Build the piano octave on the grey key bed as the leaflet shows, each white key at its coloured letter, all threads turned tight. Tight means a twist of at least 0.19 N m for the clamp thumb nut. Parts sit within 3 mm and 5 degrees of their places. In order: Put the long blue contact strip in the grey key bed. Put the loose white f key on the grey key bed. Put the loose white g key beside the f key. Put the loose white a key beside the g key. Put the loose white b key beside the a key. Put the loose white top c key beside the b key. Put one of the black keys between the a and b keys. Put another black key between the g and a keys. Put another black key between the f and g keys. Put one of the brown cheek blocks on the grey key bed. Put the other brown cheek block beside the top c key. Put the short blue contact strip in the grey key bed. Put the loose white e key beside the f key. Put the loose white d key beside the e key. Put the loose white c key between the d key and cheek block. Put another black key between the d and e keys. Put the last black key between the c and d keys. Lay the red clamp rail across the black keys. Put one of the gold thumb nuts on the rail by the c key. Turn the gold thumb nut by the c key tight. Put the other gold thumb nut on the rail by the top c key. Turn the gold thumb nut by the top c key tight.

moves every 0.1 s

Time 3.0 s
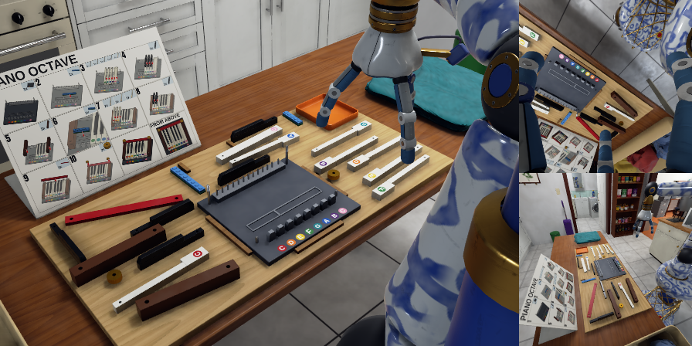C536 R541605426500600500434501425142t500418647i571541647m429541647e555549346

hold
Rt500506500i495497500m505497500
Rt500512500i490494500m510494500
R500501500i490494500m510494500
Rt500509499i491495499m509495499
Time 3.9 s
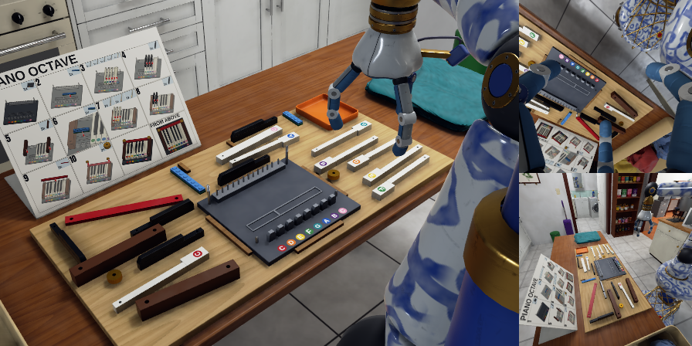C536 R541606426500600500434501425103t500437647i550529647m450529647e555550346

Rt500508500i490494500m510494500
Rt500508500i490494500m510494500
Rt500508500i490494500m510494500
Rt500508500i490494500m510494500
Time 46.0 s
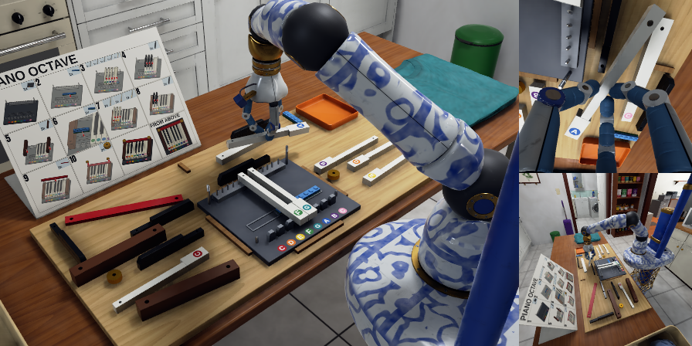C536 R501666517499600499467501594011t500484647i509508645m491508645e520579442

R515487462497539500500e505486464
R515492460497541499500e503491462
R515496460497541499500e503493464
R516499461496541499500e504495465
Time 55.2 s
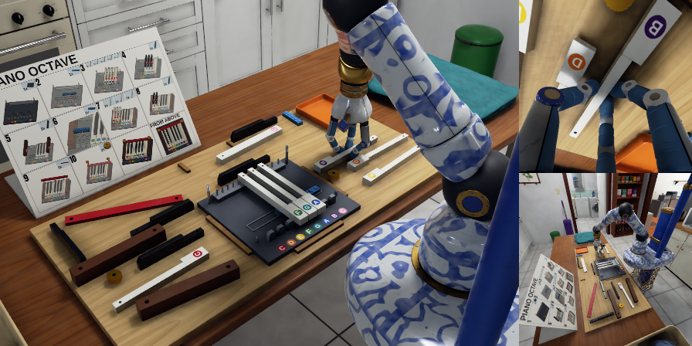C536 R548682522500600500434500575013t500484647i511508645m489508645e535571458

hold
R500499500
R500495500
R500490500
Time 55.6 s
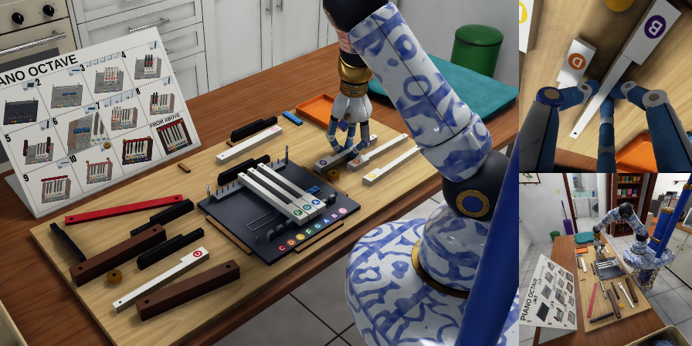C536 R547681522500600500434500575012t500484646i509508645m490508645e535571457

R498483497500497499500
R496477494500493499500e504490484
R491473488500486499500e507486478
R485473482500479499500e511482474
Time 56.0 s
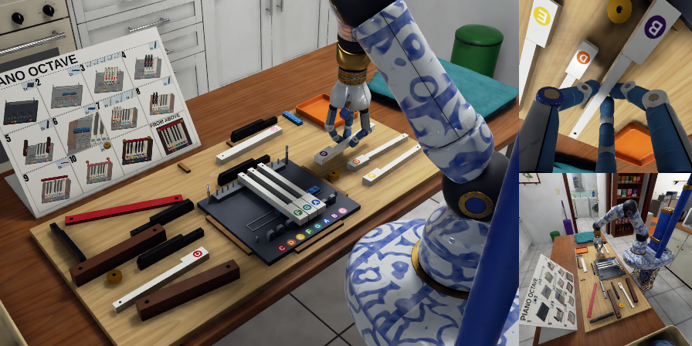C536 R545672519501600500426500567011t500484646i509508645m490508645e537566450

R479476475500470498500e515480472
R475481469500463498500e517481471
R473487467499460498500
R472492466499459497500
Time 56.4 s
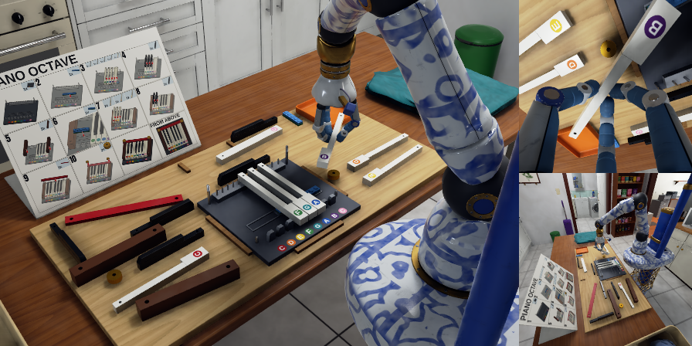C536 R534663507503600502402503520011t500484646i509508645m491508645e544557438

R471497466499459497500
R472500466499459497500
R475504469498462497500e503497488
R477507472498467497500
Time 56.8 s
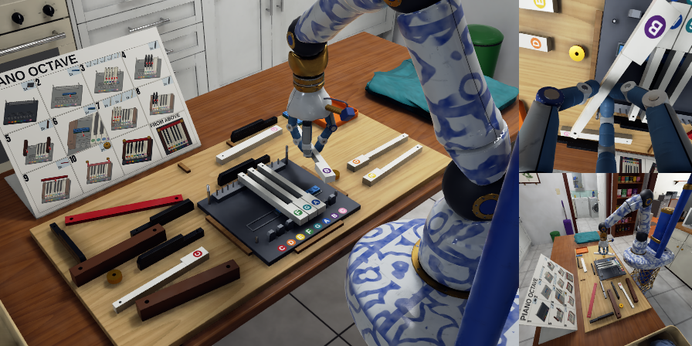C536 R522663493506600503409507459011t500484646i509508645m491508645e549554431

R482513479498475498500
R489516486499483499500
R494515493499491500500
R497511497500496500500
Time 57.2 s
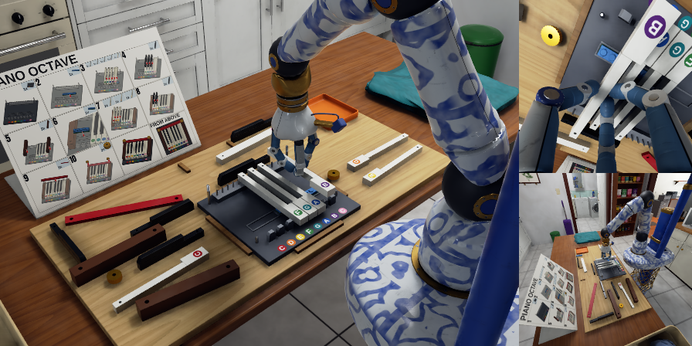C536 R516669486508600503424508435011t500484646i509508645m491508645e545556430

R500506499
hold
hold
hold
hold
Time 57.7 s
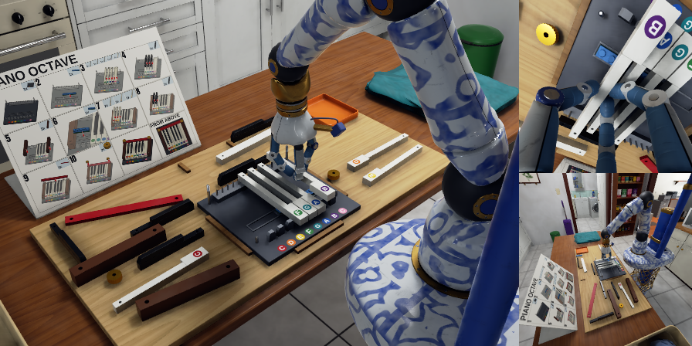C536 R516671486508600504425509435011t500484646i509508645m491508645e544556430

R500501501499500499500
R499503501
R499504501
R500504501
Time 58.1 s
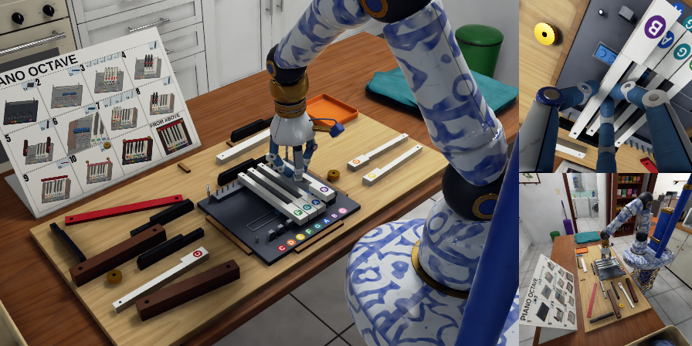C536 R516672486509600503425509435011t500484646i509508645m491508645e543557431

R500503501
hold
R500500500
R500500499
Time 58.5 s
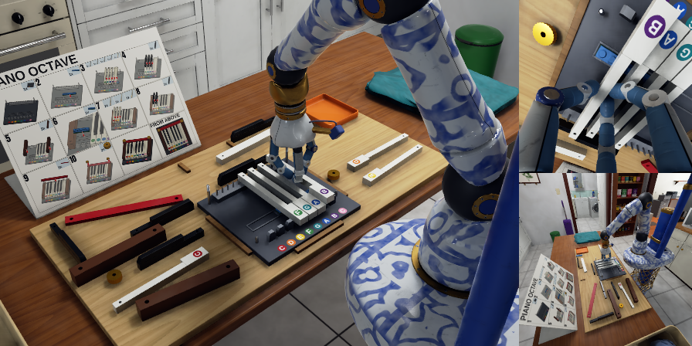C536 R516673486509600503425509435011t500484646i509508645m491508645e542557431

R501500499
R502500501
R501502501
R499503500
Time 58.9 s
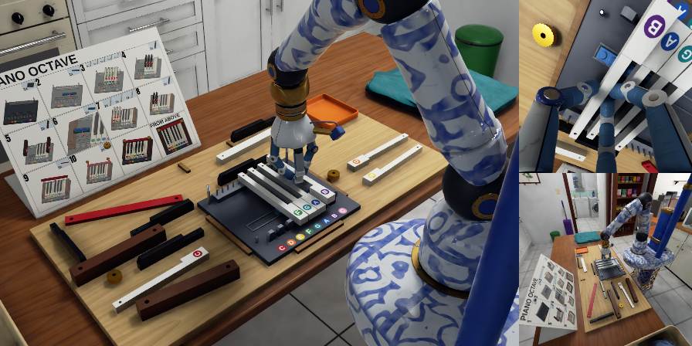C536 R516673487509600503425509435011t500484646i509508645m491508645e542557432

hold
hold
hold
Rt500506498i497496498m502496499
Rt500502499i502498500m498498500
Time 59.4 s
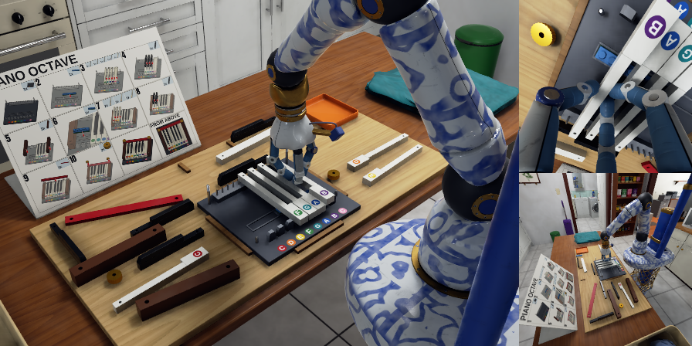C536 R516674486509600503425509435011t500483647i509508645m491508645e542558432

Rt500498500i507501501m493501502
Rt500496500i508502502m492502502
Ri509502502m492502502
Rm494502501
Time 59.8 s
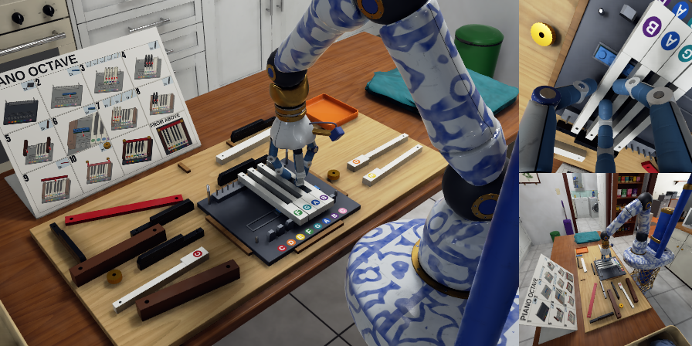C536 R516674486509600503425509435024t500480647i517509647m483509647e542558432

Ri502501500m498501500
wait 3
R500499500
R500498499
hold
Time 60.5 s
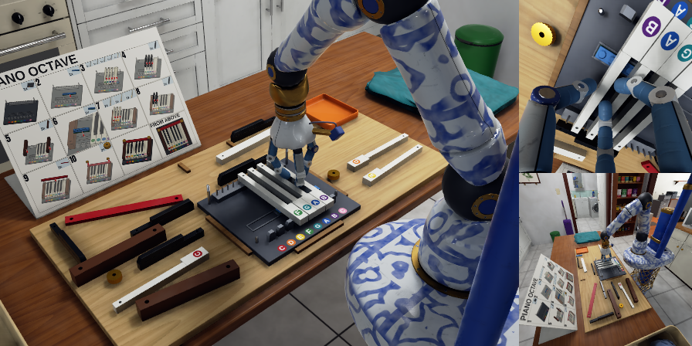C536 R516673486509600503425509435025t500479647i518510647m482510647e542557431

R500499500
hold
Rm501501500
hold
R499497501500501500500
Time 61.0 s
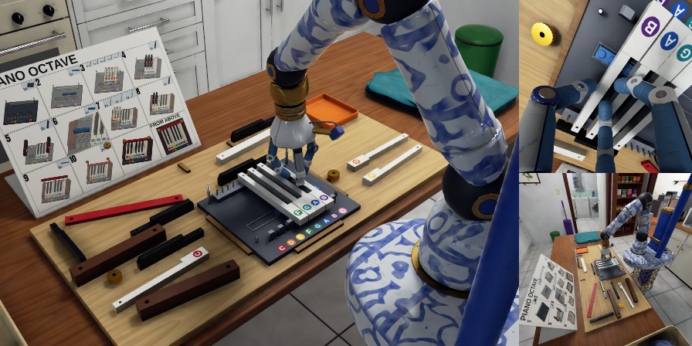C536 R516673486509600503425509435025t500479647i518510647m483510646e542557431

R499492502500502500500
R496487507500506500500
R492484515501513501500
R487485524501522502500t500495500i505503500m495502500e486508504
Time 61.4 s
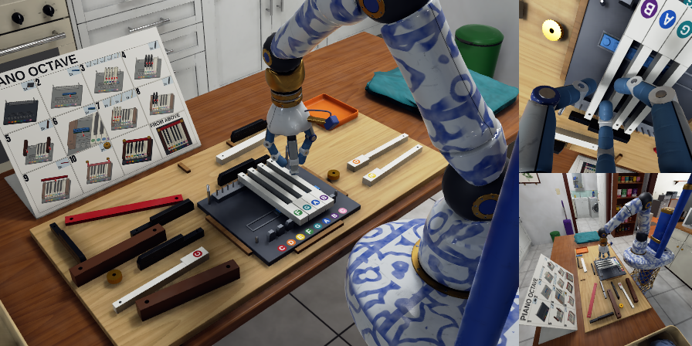C536 R513667491508600502416508447025t500479647i518510647m483511646e543557432

R482489533502531503500t500492500i507504500m493503500
R478493541502537503500t500493500m493503500
R476497546501542503500
R474500549502544504500i501501500
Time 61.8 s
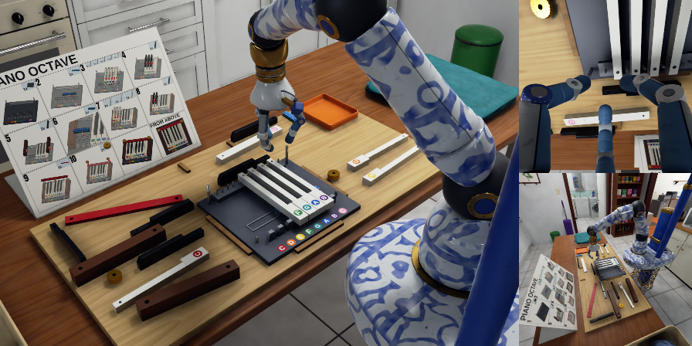C536 R505664507506600501400506494040t500472647i524514647m476514646e531567439

R473503549502544504500e471538529
R476507545501542504500e476539531
R478512541501538503500e482537533
R483516534501530503500e488532529
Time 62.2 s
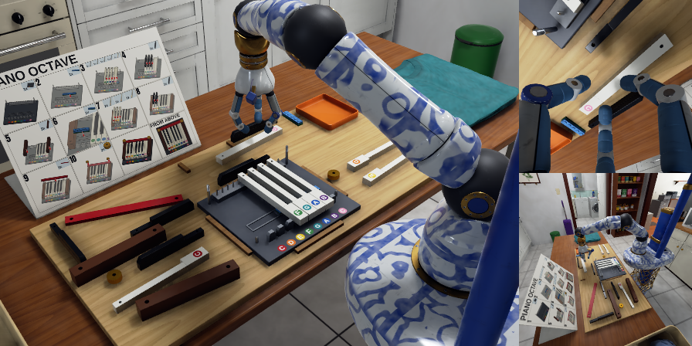C536 R494668529503600499419502559041t500472647i524514647m475514647e520584453

R487520525501522503500
R492519515501514503500
R497515507500506502500
R499509502500502501500
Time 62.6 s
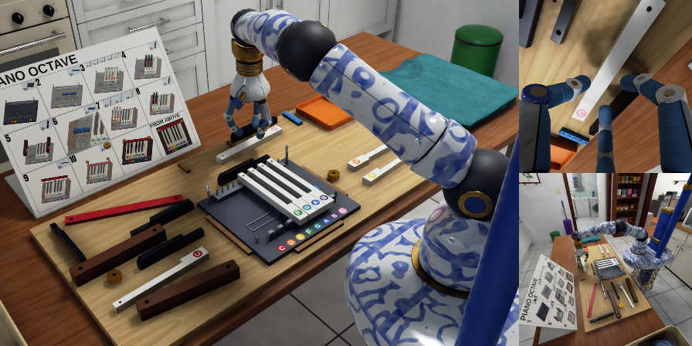C536 R491676535500600499431501572041t500472647i524514647m475514647e518593461

hold
R500500500
hold
hold
R500505500
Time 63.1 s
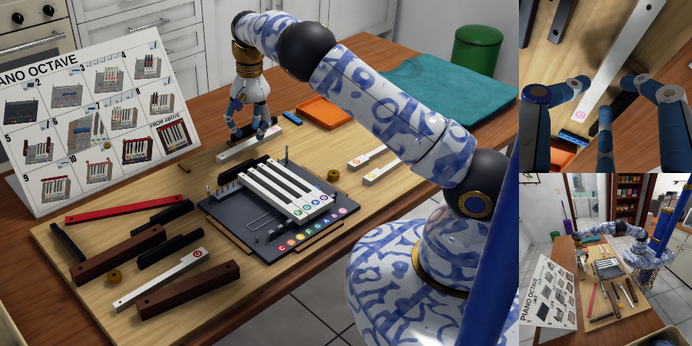C536 R491676535500600499431500573041t500472647i524514647m475514647e518593461

R500510500501499500500
R500512501
R500510500
R500507500
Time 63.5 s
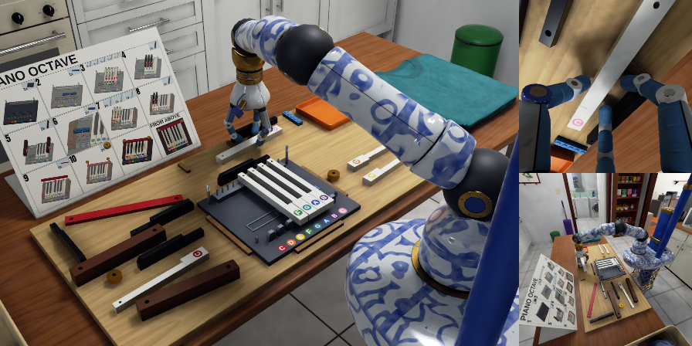C536 R491681535500600500431500572041t500472647i524514647m475514647e517595461

R500504500
hold
hold
Rt500503500i497498500m502499500
Rt500505500i496497500m504498500
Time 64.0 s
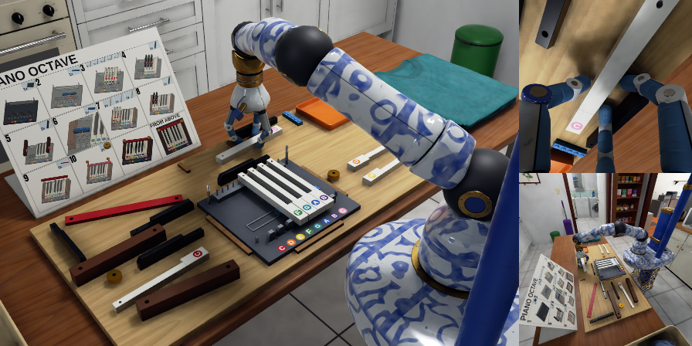C536 R491682535500600500431500572040t500472647i524514647m476514647e517595461

Rt500505500i496497500m504498500
Rt500505500i495497500m504498500
Rt500500499i495498500m504498500
Ri499500500m504497500
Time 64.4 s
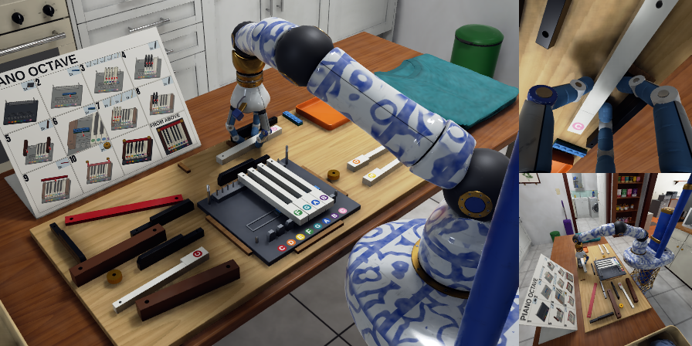C536 R491682535500600500431500572031t500475647i519512647m480512647e517595461

Rt500503499i498499499m501499499
Rt500507499i495496498m504497498
Rt500510498i491494496m508495496
Rt500509497
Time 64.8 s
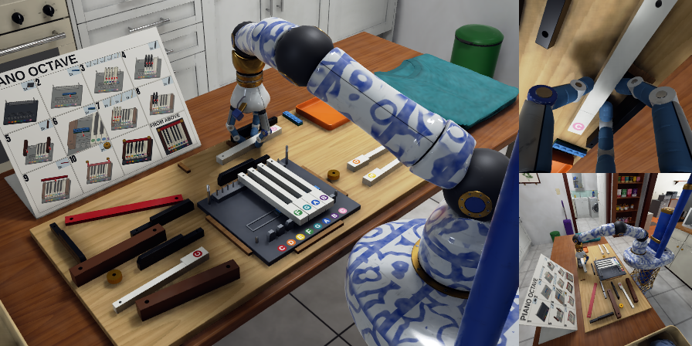C536 R491682535500600500431500572027t500476647i517511646m482511646e517595461

hold
Ri496495498m504495498
Rm502495498
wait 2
R500496500500501500500t500509497i497494498m501494499
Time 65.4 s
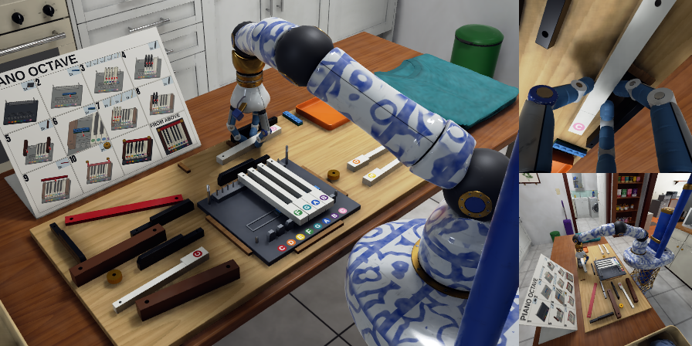C536 R491682535500600500431500572024t500477647i514510646m485511645e517595461

R501490499
R503482497500503500500
R506475493500507500500
R511471486499515500500t500509496i499494498m502494498e502482482
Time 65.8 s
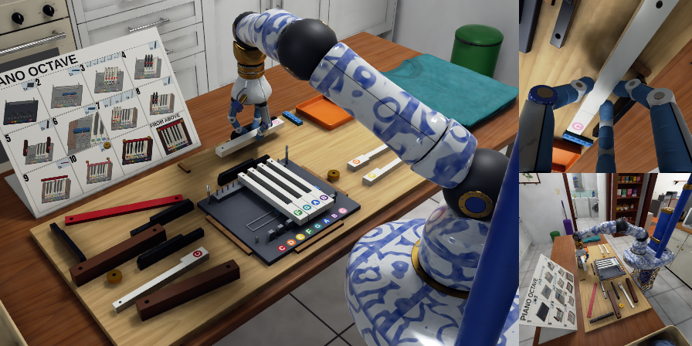C536 R492675533500600500435499576024t500476647i514510646m484510645e519590459

R516471477498523499500
R523475469498532499500
R529480463498539499500
R531486459498542498500m501494499e505479460
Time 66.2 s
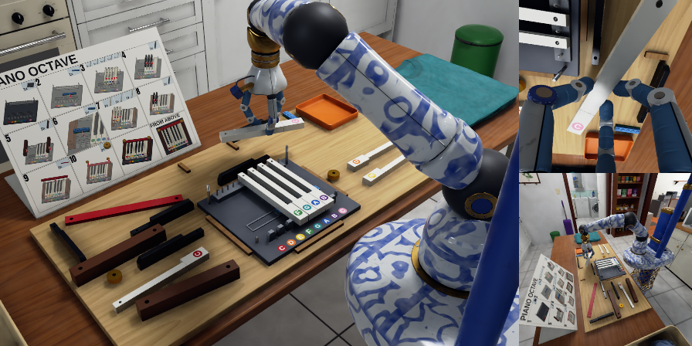C536 R502664520499600499476501597024t500476647i514510645m485510645e520579445

R531492458497543497500e503485460
R531497458497544497500e504489462
R531499459498544497500e504492463
R529503462498540496500t500510496i500494499m501494498e502496467
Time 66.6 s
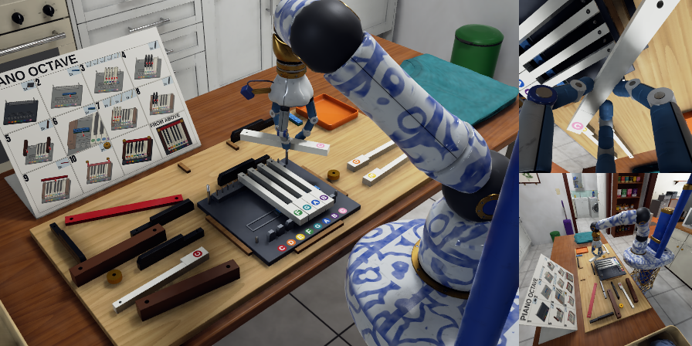C536 R513662504500600496533503594024t500476647i514510645m484510646e522573427

R525508466498535497500e499501472
R519513475498527497500
R514516483499519497500
R508516491499511498500
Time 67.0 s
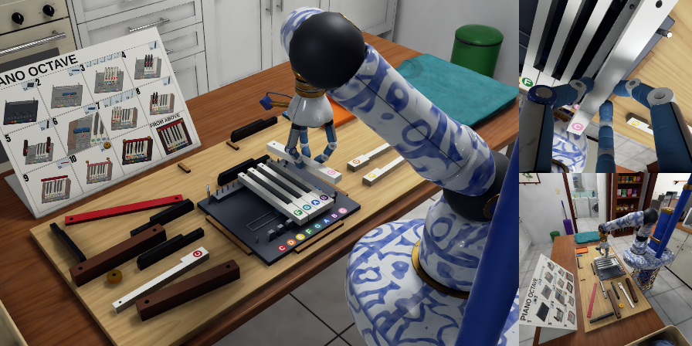C536 R523667490501600494574503567024t500476647i514510646m484510645e521574418

R503512495
R501506499500501500500
hold
R500500500
